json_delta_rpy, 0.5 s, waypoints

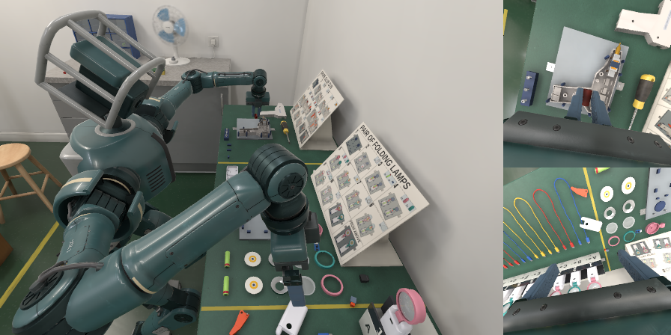R 467 -390 288, 25 -2 -97, 9 100 0, 110. L 451 572 108, -2 27 -96, 100 5 -1, 16. Base. Camera 366 -644 695, 5 79 -61, 100 -3 4

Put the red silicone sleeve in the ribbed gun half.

{"right": {"position": {"x": 0.1, "y": -0.1, "z": -0.4}, "rotation": {"roll": 0.1, "pitch": 0.8, "yaw": 0.2}}, "left": {"position": {"x": 53.4, "y": 35.4, "z": -38.2}, "rotation": {"roll": 4.3, "pitch": -0.6, "yaw": -2.8}, "grip": 0.12}, "base": {"forward": -0.1, "left": -0.1, "turn_left": 0.0}}
